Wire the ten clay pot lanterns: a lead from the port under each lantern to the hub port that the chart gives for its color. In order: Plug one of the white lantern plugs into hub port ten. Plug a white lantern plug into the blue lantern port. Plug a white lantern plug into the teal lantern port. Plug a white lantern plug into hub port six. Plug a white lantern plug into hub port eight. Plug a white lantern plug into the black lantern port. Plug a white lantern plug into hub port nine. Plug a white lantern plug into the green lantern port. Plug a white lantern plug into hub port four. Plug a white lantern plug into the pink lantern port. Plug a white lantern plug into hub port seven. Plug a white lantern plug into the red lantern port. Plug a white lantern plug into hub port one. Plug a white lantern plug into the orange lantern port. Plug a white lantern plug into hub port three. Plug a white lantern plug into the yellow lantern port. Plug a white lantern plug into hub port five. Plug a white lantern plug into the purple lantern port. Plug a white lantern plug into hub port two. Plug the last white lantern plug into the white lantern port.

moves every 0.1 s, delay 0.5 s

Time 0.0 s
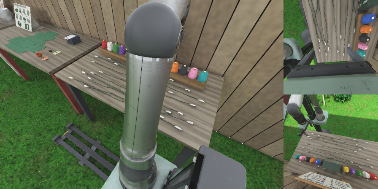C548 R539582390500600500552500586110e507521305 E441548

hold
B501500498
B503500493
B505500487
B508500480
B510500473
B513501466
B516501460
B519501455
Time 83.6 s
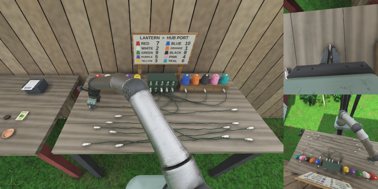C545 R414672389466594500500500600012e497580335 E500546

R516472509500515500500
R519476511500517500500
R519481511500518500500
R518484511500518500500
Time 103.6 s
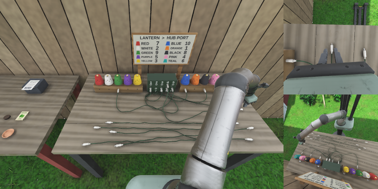C545 R676661381541591503507500400022e582574332 E500546

hold
hold
R499500500
R499500499
hold
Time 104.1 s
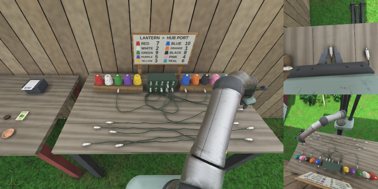C545 R676663381542591502504500400022e582576333 E500546

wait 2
R500510501500501500500
R501520501
R501521501
R500516500
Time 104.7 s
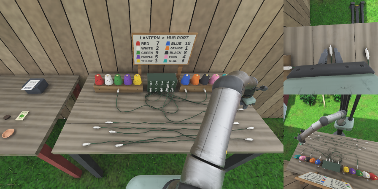C545 R676663381542591502504500400022e582575333 E500546

R500509500
hold
hold
R499500500500500500478
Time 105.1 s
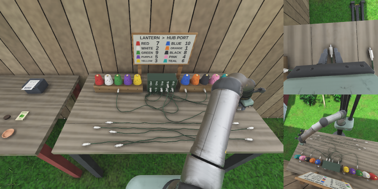C545 R676670381542591501503500400022e583579334 E500546

hold
R500500500
hold
R500498500
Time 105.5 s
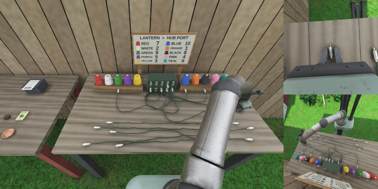C545 R676671381542591501503500400022e583581334 E500546

R500489500
R499478501500499500500
R494472505500493500500
R489471510499487500500
R487475513499484500500
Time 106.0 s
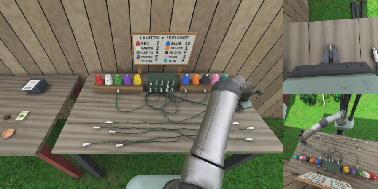C545 R676671381542591501503500400012e583580334 E500546

R486480514500483500500
R487484514501483500500
R486486514500482500500
R486489514500482500500
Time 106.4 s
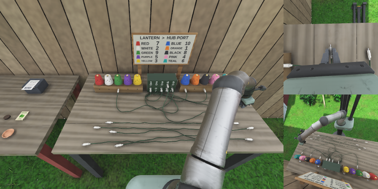C545 R674660384542591505513500401012e581572332 E500546

R486491513500482500500
R486493513500482500500
R486495514500482501500
R486497514500483501500
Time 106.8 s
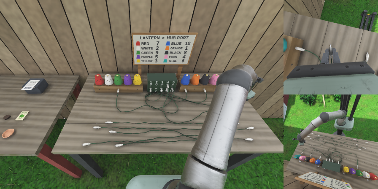C545 R668653390539590516539500408012e580564327 E500546

R486499514500483500500
R485500514501482500500
R486502513501482500500
R487503513500482500500
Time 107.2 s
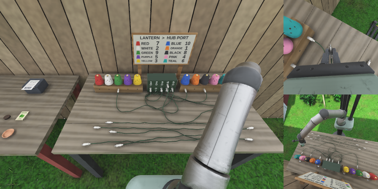C545 R662649396533591526563500422012e582560323 E500546

R487505513500482500500
R487507513500482501500
R487509512500482501500
R487512513500482500500
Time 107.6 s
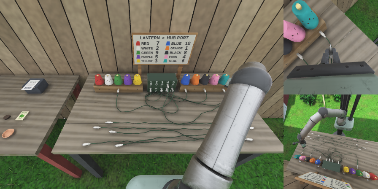C545 R654650403524590535583500445012e585559320 E500546

R487512513501483500500
R488516513500483500500
R491517514500484500500
R495518513500488500500
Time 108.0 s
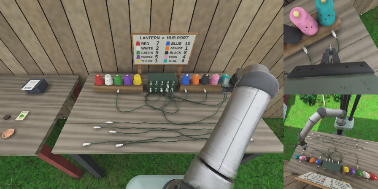C545 R649653408514591540594500466012e591563319 E500546

R498517511500492500500
R499510507
R500503502501499500500
R500499500
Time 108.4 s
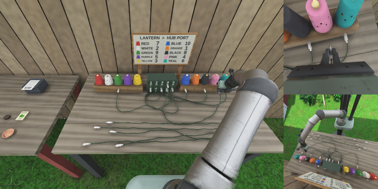C545 R644659414504591542600500492012e596570320 E500546

hold
R499501501499500500500
R499500504
R500500509498499501500
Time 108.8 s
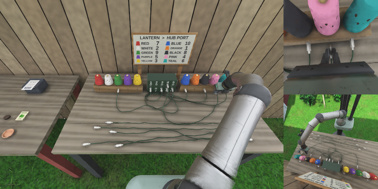C545 R644663417501590543600500499012e598576322 E500546

R500500509
R500501508
R500500507
R500500508
